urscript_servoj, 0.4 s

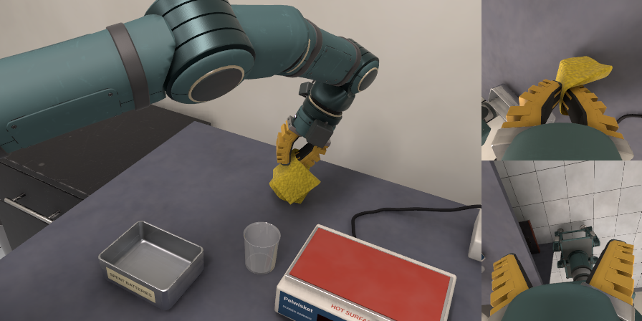R joints -35 42 -4 88 -16 61 41, 529 76 263, 0 0 -100, 0 -100 0, 87. L joints 44 59 -52 50 20 82 44, 278 739 91, -36 -20 -91, 79 45 -41, 2. Torso joints 110. Camera 530 104 537, -41 73 -56, 87 50 2
servoj([-0.6066, 0.7371, -0.0727, 1.5374, -0.2836, 1.0720, 0.7102]) # right
rq_move(1) # right
servoj([0.7686, 1.0266, -0.9039, 0.8752, 0.3537, 1.4364, 0.7716]) # left
rq_move(248) # left
set_torso([0.110])

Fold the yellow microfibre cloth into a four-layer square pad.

servoj([-0.6069, 0.7364, -0.0725, 1.5361, -0.2833, 1.0746, 0.7101]) # right
servoj([0.7212, 0.8619, -0.8464, 1.1905, 0.4747, 1.0726, 0.6417]) # left
rq_move(240) # left
set_torso([0.108])
